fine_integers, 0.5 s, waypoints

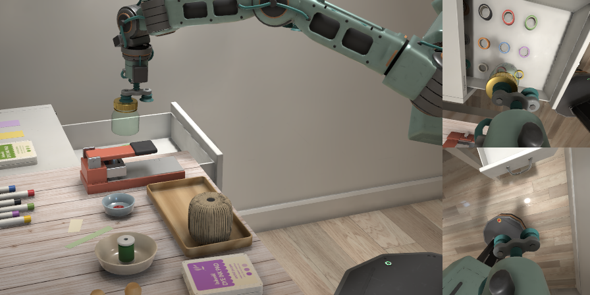R 458 -11 339, 0 14 -99, 70 -71 -10, 40. L 728 287 204, 2 2 -100, -75 -67 -3, 0. Camera -75 1671 824, 36 -84 -42, -92 -40 2
45802,-1146,33933,-27881,-11307,-861,4000,72785,28684,20443,-28423,12734,-109,0

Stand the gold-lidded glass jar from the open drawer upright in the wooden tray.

45836,-1128,33917,-27883,-11307,-860,4000,65339,35740,30718,-28628,12858,110,0
